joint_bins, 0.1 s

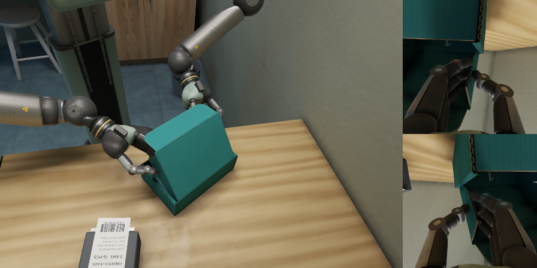R joints 51 50 -111 117 46 -38 -38, 544 -103 924, 86 36 -36, -38 93 2, 0, tips 0 -8 145, 23 10 147, 0 7 147, -23 5 147. L joints 57 36 -128 115 82 -53 -53, 527 108 923, 92 -17 -35, 17 98 -1, 0, tips 0 11 144, 23 -6 147, 0 -5 146, -23 -3 145. Torso joints 803. Base. Camera 868 -277 1515, -44 45 -77, 63 77 9

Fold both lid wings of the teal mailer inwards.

128 129 127 128 128 130 126 0 128 128 128 128 128 128 128 128 128 128 128 128 127 131 129 129 124 132 127 0 128 128 128 128 128 128 128 128 128 128 128 128 127 128 128 128
